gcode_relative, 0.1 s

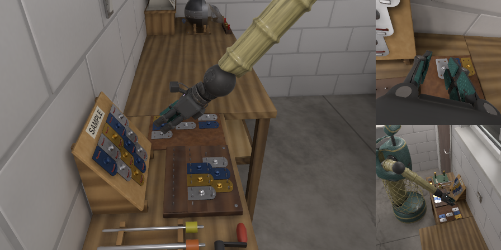R 899 -267 86, 69 22 -69, 31 -95 0, 40. Base. Camera 405 281 571, 49 -66 -57, -81 -58 -2

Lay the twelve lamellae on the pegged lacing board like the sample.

G91 G1 X11.8 Y-4.5 Z-5.5
